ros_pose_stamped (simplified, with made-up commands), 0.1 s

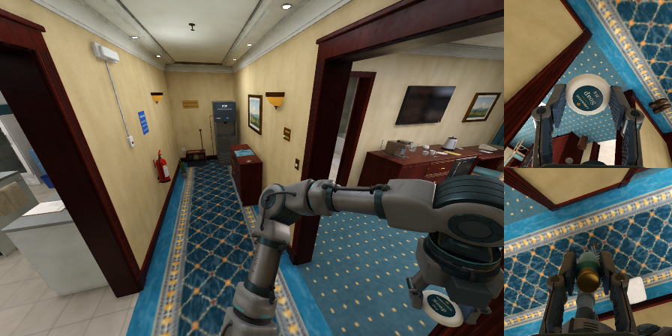R 377 -141 1571, 33 -10 -94, -28 -96 1, 28. L 373 175 1547, 26 -5 -96, -72 65 -23, 51. Base. Head 75 24. Camera 9 95 1889, 23 88 -41, 97 -26 0
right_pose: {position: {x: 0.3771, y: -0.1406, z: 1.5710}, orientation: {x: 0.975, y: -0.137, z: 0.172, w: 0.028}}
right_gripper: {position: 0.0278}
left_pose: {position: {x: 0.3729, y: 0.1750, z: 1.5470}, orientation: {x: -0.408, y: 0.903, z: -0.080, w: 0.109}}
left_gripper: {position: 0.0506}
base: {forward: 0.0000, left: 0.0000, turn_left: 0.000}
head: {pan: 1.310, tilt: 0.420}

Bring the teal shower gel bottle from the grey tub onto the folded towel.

right_pose: {position: {x: 0.3770, y: -0.1417, z: 1.5711}, orientation: {x: 0.975, y: -0.137, z: 0.172, w: 0.027}}
right_gripper: {position: 0.0220}
left_pose: {position: {x: 0.3729, y: 0.1739, z: 1.5471}, orientation: {x: -0.408, y: 0.903, z: -0.078, w: 0.110}}
left_gripper: {position: 0.0448}
base: {forward: -0.0007, left: 0.0365, turn_left: 0.000}
head: {pan: 1.309, tilt: 0.420}
